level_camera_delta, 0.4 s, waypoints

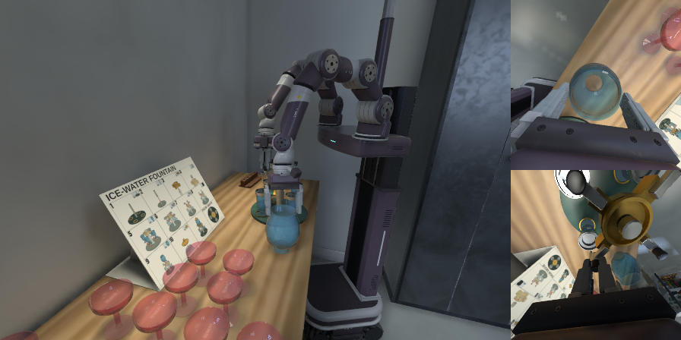R 45 274 916, -2 95 -30, 96 -6 -27, 15. L 98 358 686, 3 97 -24, -99 -1 -14, 94. Base. Camera 507, 0 30 95, 100 -1 0

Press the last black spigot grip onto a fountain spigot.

R500501500501500499485 L500500499499499500500 B500500500
